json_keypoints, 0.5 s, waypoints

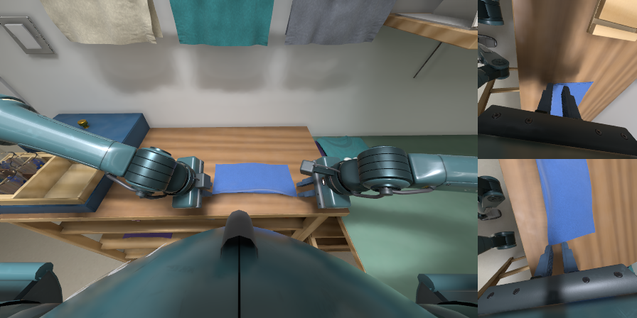R 345 -179 34, 36 27 -90, 93 2 37, 18. L 346 89 34, 37 -25 -89, 93 3 38, 18. Base. Head 0 48. Camera 108 0 426, 67 0 -74, 0 -100 0
{"right": {"points": [302.2, -210.9, 141.8, 327.2, -179.3, 27.2, 362.5, -178.7, 41.4]}, "left": {"points": [301.7, 119.7, 140.8, 363.8, 89.6, 40.7, 328.6, 88.7, 26.4]}, "base": [0.0, 0.0, 0.000], "head": [0.002, 0.838]}

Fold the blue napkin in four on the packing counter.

{"right": {"points": [319.7, -226.2, 175.2, 341.9, -198.0, 58.9, 380.4, -201.2, 72.7]}, "left": {"points": [306.4, 140.2, 173.8, 367.2, 109.0, 73.0, 329.3, 111.6, 57.7]}, "base": [0.0, 0.2, 0.000]}
